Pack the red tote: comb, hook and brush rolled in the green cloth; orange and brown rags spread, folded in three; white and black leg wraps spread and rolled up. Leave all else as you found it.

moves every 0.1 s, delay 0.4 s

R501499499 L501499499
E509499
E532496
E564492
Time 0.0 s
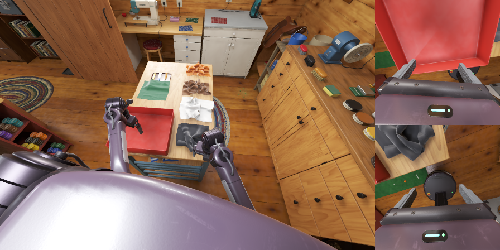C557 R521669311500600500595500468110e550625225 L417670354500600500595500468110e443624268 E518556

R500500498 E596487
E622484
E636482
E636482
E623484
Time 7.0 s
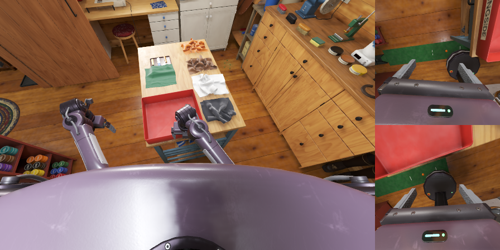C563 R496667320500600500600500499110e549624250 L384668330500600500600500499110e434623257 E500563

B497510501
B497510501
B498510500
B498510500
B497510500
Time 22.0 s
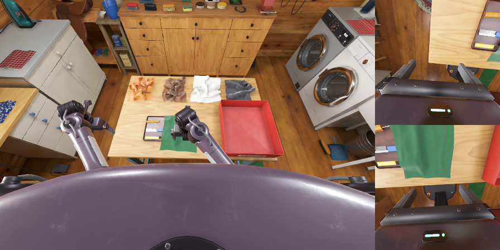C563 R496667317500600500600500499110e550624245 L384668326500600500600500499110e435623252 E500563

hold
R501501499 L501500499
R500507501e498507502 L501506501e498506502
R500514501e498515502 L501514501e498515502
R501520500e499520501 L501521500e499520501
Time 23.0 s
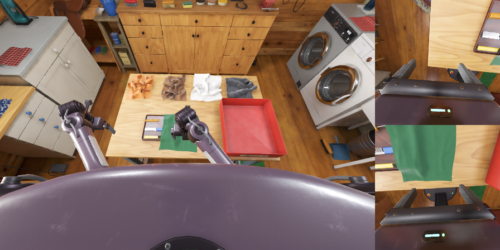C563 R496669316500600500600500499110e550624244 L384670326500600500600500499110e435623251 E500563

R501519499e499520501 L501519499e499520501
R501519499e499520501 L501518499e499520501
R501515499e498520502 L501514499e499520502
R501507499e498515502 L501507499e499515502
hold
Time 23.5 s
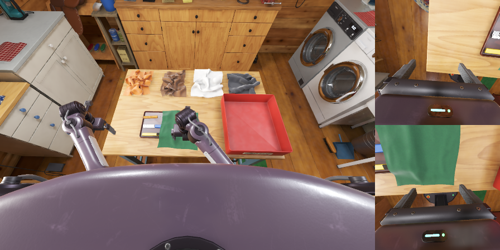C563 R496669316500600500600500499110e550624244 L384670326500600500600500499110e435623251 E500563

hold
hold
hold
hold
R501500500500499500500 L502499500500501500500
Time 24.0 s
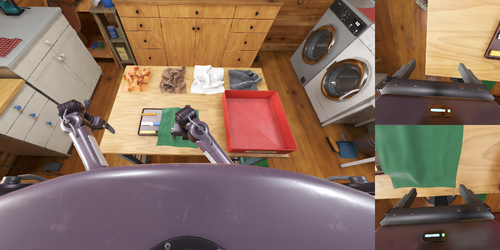C563 R496667316500600500600500499110e550624244 L384668326500600500600500499110e435623251 E500563

R502500501500497500500 L503498500500503500500
R502500502500495500500 L505497500500505500500
R502500502500494500500 L507496501500506500495
R503499503500493500500 L509495502500507500500
R504499504500491500500 L510494502500509500492
R504500505500489501500 L511494502500511500500
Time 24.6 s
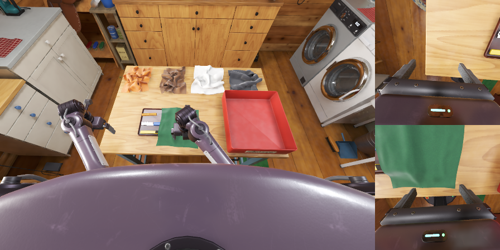C563 R496667317500600500600500504110e550624244 L385667326500600500600500495110e435623251 E500563

R504500505501489501500 L511494502500511500500
R503500502501493500500 L507496501500507500500
R502499500 L503498500
Re493499501 L502499500500500500497
R501499502500496500500 L505497501501504500500
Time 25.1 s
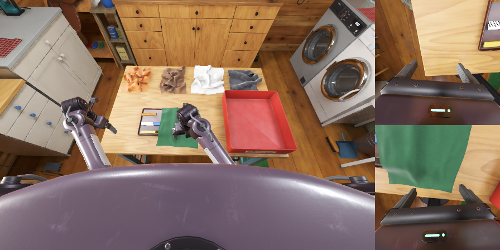C563 R498667320500600500598500521110e548623245 L390665327500600500597500477102e437623252 E500563

R503500504500490500500 L510494502501510500500
R504500504500491500500 L510494501500509500500
hold
Re492499501
L500500499500500500500
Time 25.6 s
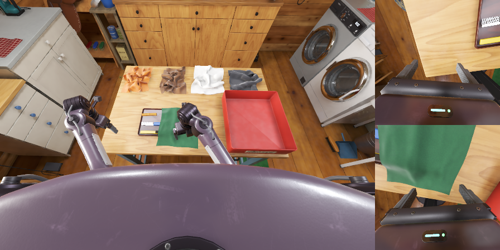C563 R498667321500600500595500531110e546623245 L393664328500600500595500468099e438623252 E500563

R501500500500498500500e491499502 L502499500500502500496
R503500503500493500500 L508495502500507500500
R504499505500490501500 L513492503500512500493
R503499503500492501500 L515492503500514500500
L513493503500512500500
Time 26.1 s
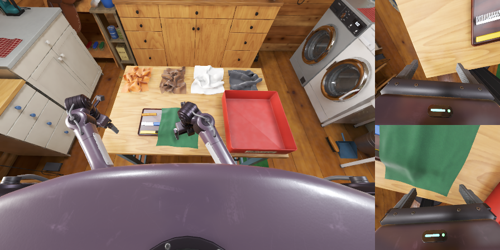C563 R499667322500600500594500535110e543623245 L394663329500600500593500464099e439623252 E500563

R501499499 L507496501500507500500
hold
L501499499
hold
hold
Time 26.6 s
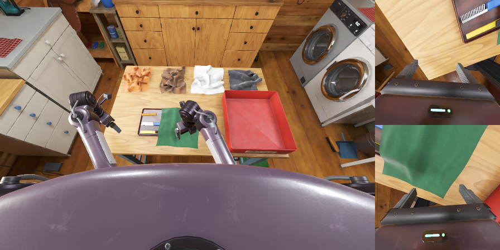C563 R499667323500600500590500545110e541623246 L399660330500600500584500446093e441623253 E500563

hold
R501500499
hold
L501499499
R502499498 L502498498
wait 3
B500502500
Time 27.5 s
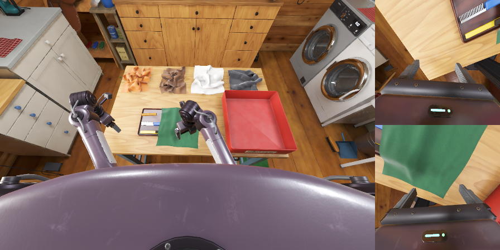C563 R500667323500600500590500544110e542623246 L399660330500600500584499446092e441623253 E500563

B500511500
B500524500
B500536500
B500540501
B500537501
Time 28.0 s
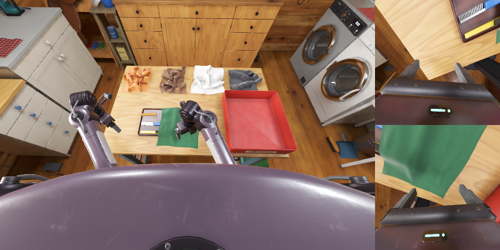C563 R499667323499600500590501544110e540623246 L399659330500600500584500446092e439623253 E500563

B500526500
R505500499500500500500 B500511499
hold
hold
hold
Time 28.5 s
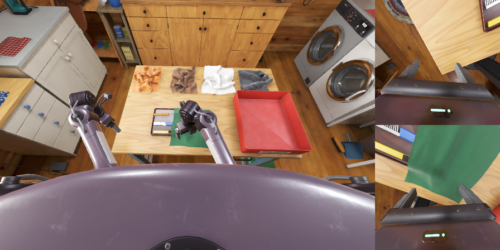C563 R501667323500600500590500544110e545623246 L401660330501600500584499446092e444623253 E500563

hold
hold
hold
hold
hold
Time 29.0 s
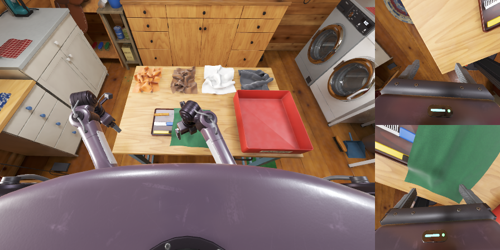C563 R499667323500600500590500545110e541623246 L399659330500600500584500446092e440623253 E500563

hold
hold
R498498501501499500500
R494495507504497501500
R489491514507495502500
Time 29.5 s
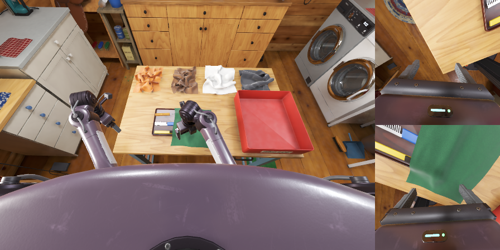C563 R500667323500600500590500544110e541623246 L400659330500600500584499446092e441623253 E500563

R482487520511492503500
R475483524514489504500
R470480526516487504500
R466477526517484505500
R463477522518480505500e515490536
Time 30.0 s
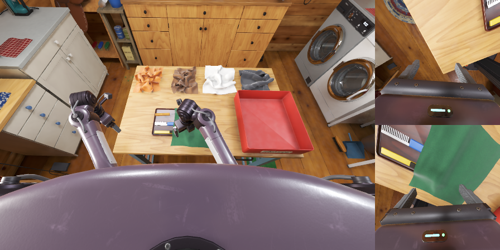C563 R494664329497599510586497551110e544622251 L400659330500600500584499446092e441623253 E500563

R462479516517478504500e518487540
R465483509515476503500e519483540
R471490502512474502500e521479540
R480499497509474500500e523475540
R493508493505475498500e524471539
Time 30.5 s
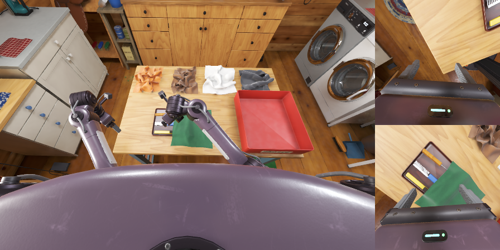C563 R475652342482591538565482574110e552618268 L400659330500600500584499446092e441623253 E500563

R508516491501477495500e524468536
R523522492498479492500e524465533
R537525494495482490500e523463529
R551524496493486488500e523462525
R560521498491491487500e521461521
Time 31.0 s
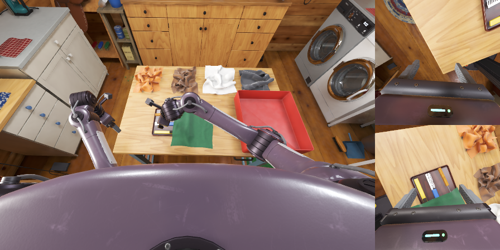C563 R467654341466586538525470592110e565604289 L400659330500600500584499446092e441623252 E500563

R565517500489495487500e520463516
R566511501489498488500e516465513
R564506500490501489500e515469509
R559502500491502490500e513473506
R551499499492503491500e509477505
